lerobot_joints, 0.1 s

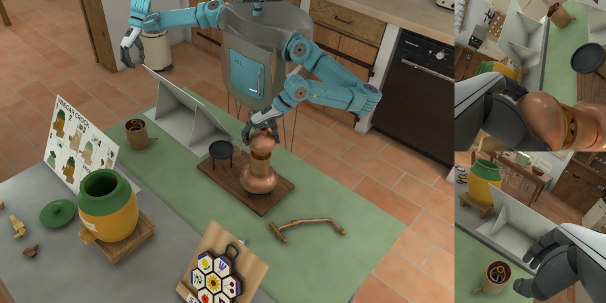R joints 76 53 -32 114 70 -95 49, 523 -252 350, 0 26 -96, 100 1 1, 28, tips 15 25 124, 22 69 125, 4 68 125. L joints 46 80 -18 121 86 -72 -14, 463 356 282, 17 18 -97, -70 71 1, 90, tips 15 10 124, 21 -95 125, 4 -95 125. Torso joints 254. Base. Camera 1233 939 1184, -51 -49 -71, -70 72 0
{"right_j1.pos": 75.5, "right_j2.pos": 53.2, "right_j3.pos": -32.4, "right_j4.pos": 113.7, "right_j5.pos": 70.0, "right_j6.pos": -94.7, "right_j7.pos": 49.4, "right_grip.pos": 29, "right_thumb_x.pos": 15.2, "right_thumb_y.pos": 25.3, "right_thumb_z.pos": 124.5, "right_index_x.pos": 21.5, "right_index_y.pos": 68.5, "right_index_z.pos": 125.1, "right_middle_x.pos": 4.1, "right_middle_y.pos": 68.4, "right_middle_z.pos": 125.3, "left_j1.pos": 45.8, "left_j2.pos": 80.0, "left_j3.pos": -17.6, "left_j4.pos": 121.3, "left_j5.pos": 86.4, "left_j6.pos": -71.8, "left_j7.pos": -14.0, "left_grip.pos": 94, "left_thumb_x.pos": 15.2, "left_thumb_y.pos": 10.1, "left_thumb_z.pos": 123.7, "left_index_x.pos": 21.5, "left_index_y.pos": -95.0, "left_index_z.pos": 125.5, "left_middle_x.pos": 4.5, "left_middle_y.pos": -95.2, "left_middle_z.pos": 125.4, "t1.pos": 254.2, "forward.pos": 0.0, "left.pos": 0.0, "turn_left.pos": 0.0}

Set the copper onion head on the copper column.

{"right_j1.pos": 75.5, "right_j2.pos": 53.2, "right_j3.pos": -32.4, "right_j4.pos": 113.7, "right_j5.pos": 70.0, "right_j6.pos": -94.6, "right_j7.pos": 49.4, "right_grip.pos": 30, "right_thumb_x.pos": 15.0, "right_thumb_y.pos": 25.2, "right_thumb_z.pos": 124.5, "right_index_x.pos": 21.5, "right_index_y.pos": 68.6, "right_index_z.pos": 125.1, "right_middle_x.pos": 4.2, "right_middle_y.pos": 68.1, "right_middle_z.pos": 125.2, "left_j1.pos": 45.2, "left_j2.pos": 79.9, "left_j3.pos": -18.0, "left_j4.pos": 121.5, "left_j5.pos": 85.7, "left_j6.pos": -71.6, "left_j7.pos": -13.9, "left_grip.pos": 78, "left_thumb_x.pos": 15.3, "left_thumb_y.pos": -13.2, "left_thumb_z.pos": 127.8, "left_index_x.pos": 20.3, "left_index_y.pos": -78.3, "left_index_z.pos": 125.9, "left_middle_x.pos": 4.1, "left_middle_y.pos": -86.1, "left_middle_z.pos": 124.9, "t1.pos": 254.2, "forward.pos": -0.1, "left.pos": 0.2, "turn_left.pos": 0.0}
